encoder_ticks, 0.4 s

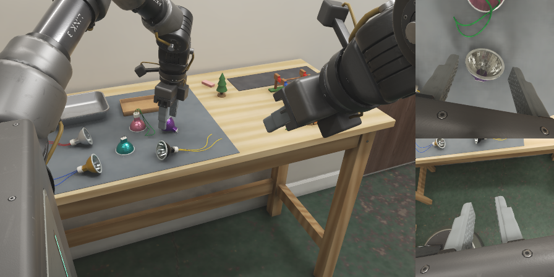R joints 105 0 -65 87 -69 18 92, 439 179 315, -11 70 -71, 99 16 0, 27. L joints -44 134 -16 84 -32 34 -105, 410 689 40, -11 9 -99, 64 76 0, 64. Torso joints 616. Camera 176 -202 584, 31 77 -55, 93 -36 1
3242,2046,1309,3041,1261,2249,3094,27,1552,3568,1866,2999,1678,2438,850,64,616

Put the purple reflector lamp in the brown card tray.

3242,2046,1309,3041,1261,2249,3093,27,1538,3556,1868,2997,1688,2424,849,64,617
